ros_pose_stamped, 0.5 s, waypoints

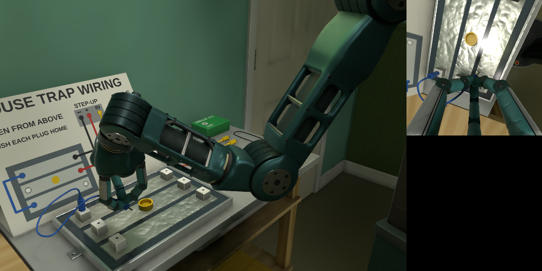R 303 372 106, 19 -8 -98, -98 -7 -19, 0, tips 0 -9 150, 2 1 148, -12 7 150. Camera -305 535 510, 80 -46 -40, -50 -87 0
pose: {position: {x: 0.3029, y: 0.3720, z: 0.1065}, orientation: {x: -0.724, y: 0.682, z: -0.099, w: 0.036}}
gripper: {position: 0.0000}
thumb: {thumb_x: 0.0000, thumb_y: -0.0091, thumb_z: 0.1504}
index: {index_x: 0.0021, index_y: 0.0012, index_z: 0.1480}
middle: {middle_x: -0.0116, middle_y: 0.0067, middle_z: 0.1505}

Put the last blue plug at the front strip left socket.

pose: {position: {x: 0.2805, y: 0.3828, z: 0.1087}, orientation: {x: -0.682, y: 0.676, z: 0.012, w: 0.280}}
gripper: {position: 0.0030}
thumb: {thumb_x: 0.0000, thumb_y: 0.0066, thumb_z: 0.1417}
index: {index_x: -0.0129, index_y: -0.0078, index_z: 0.1361}
middle: {middle_x: 0.0063, middle_y: -0.0042, middle_z: 0.1375}
